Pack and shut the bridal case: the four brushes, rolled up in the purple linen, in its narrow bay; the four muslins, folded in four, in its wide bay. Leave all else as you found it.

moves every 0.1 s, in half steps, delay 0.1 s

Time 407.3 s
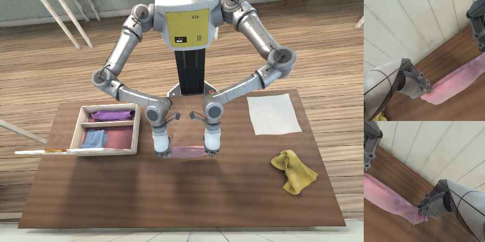C564 R463718317501600500502500400000t517543636i526555636m506555636r489552631e388675394 L513717318500600500498500600000t518453634i527449635m506446636r489448632e589656390

R496520540t503527489 L498520540t502479491
R499518538t503527489 L498518540498500500500t502479491
R498518540500500500500t503527489e484508512 L500520540t502479491
R499518538498500502500t503527489 L500520540498500500500t502479491
R499522538498500502500t503527489 L498522540t502479491
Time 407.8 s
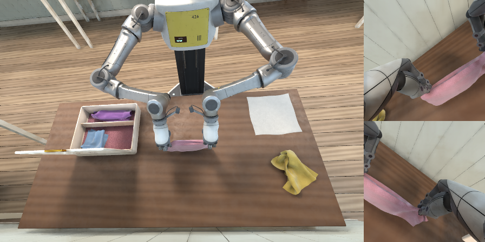C564 R463723327501600499502499400000t517543636i526555636m506555636r489552631e383679398 L512722329500600499498501600000t518453634i527449635m506446636r489448632e593660392

R499522536498500500500t503527489 L499522538498500500500t502479491
R499524536498500500500t503527489 L501524536t502479491
R499526536498500500500t503527489 L501526536498500500500t502479491e509518507
R499526536496500499500t503527489 L499526536496500499500t502479491e509516507
R499526534t503527489 L499528536496500499500t502479491e507520507
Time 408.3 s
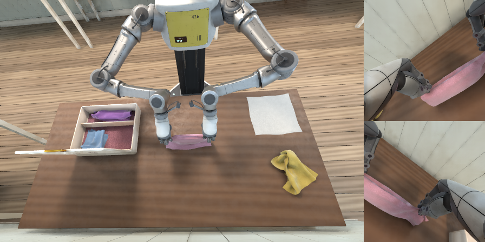C564 R463729337501600496502496400000t517543636i526555636m506555636r489552631e380685403 L512729338500600496498504600000t518453634i527449635m506446636r489448632e596665394

R499528534496500499500t503527489 L499528534496500499500t502479491e507522507
R499528534t503527489 L501530535496500499500t502479491
R499528534496500501500t503527489 L499528534496500499500t502479491
R499526534496500501500t503527489 L499528534496500499500t502479491
R499528534496500499500t503527489 L499530536496500499500t502479491
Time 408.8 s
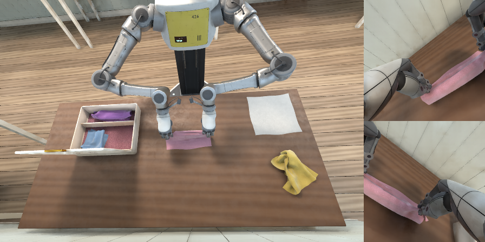C564 R462735345501600492502492400000t517543636i526555636m506555636r489552631e378690407 L512735346500600492498508600000t518453634i527449635m506446636r489448632e597671396

R500530532496500499500t503527489e492520517 L499530534494500499500t502479491
R500528532494500499500t503527489e494518517 L499530534494500501500t502479491
R499528534494500499500t503527489 L501528535496500501500t502479491
R499528536496500501500t503527489 L501526535496500499500t502479491
R499526536496500501500t503527489 L499528536496500499500t502479491e497522506
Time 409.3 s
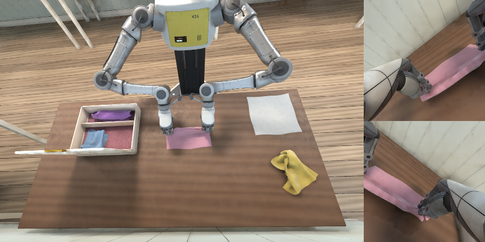C564 R462744355501599487502487401000t517543636i526555636m506555636r489552631e376698413 L512743356500599487498513599000t518453634i527449635m506446636r489448632e598681400

R499524534496500499500t503527489 L499526536496500499500t502479491
R498522532496500499500t503527489 L500522532496500499500t502479491
R500518530496500499500t503527489 L500516528496500499500t502479491
R501514522t503527489 L501512520t502479491
R498510514t503527489 L500510514t502479491
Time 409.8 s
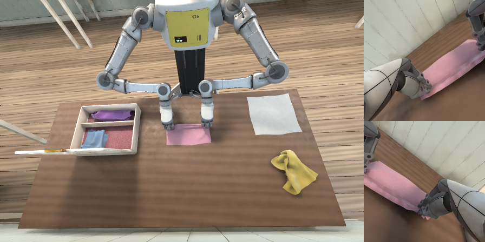C564 R462749363501599483502483401000t517543636i526555636m506555636r489552631e375703418 L512749364500599483498517599000t518453634i527449635m506446636r489448632e598686402

R499508508t503527489 Lt502479491
Rt503527489 Lt502479491
Rt503527489 Lt502479491
R500502502t503527489 Lt502479491
Rt503527489 Lt502479491
Rt503527489 Lt502479491
Rt503527489 Lt502479491
Rt503527489 L502502500t502479491
Rt503527489 Lt502479491
Rt503527489 Lt502479491
